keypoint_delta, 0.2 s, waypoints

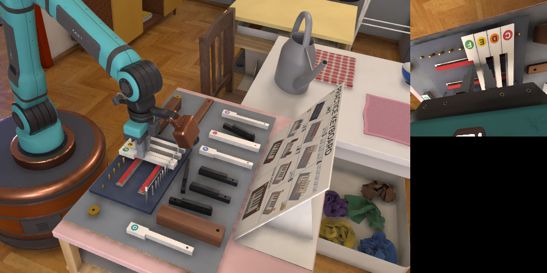R -120 666 717, 0 100 0, 36 0 93, 20. Camera 731, 5 64 76, 100 -8 0

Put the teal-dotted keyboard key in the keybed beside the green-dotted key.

R500496498499501495503501506
